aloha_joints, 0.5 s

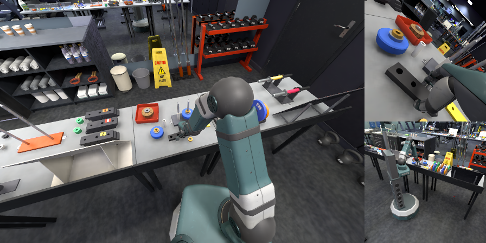R joints -32 37 124 -18 1, 473 276 800, 0 0 -100, 85 52 0, 34, tips 15 21 124, 21 71 125, 4 70 126. Torso joints 599. Base. Head 11 53. Camera 13 187 1543, 60 12 -79, 19 -98 0
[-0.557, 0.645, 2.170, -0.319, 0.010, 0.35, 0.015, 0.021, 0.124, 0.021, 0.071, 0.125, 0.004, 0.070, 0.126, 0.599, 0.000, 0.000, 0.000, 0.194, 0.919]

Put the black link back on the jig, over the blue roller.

[-0.557, 0.645, 2.170, -0.319, 0.010, 0.15, 0.021, 0.069, 0.102, 0.020, 0.041, 0.113, 0.005, 0.052, 0.118, 0.599, 0.000, 0.000, 0.000, 0.194, 0.919]
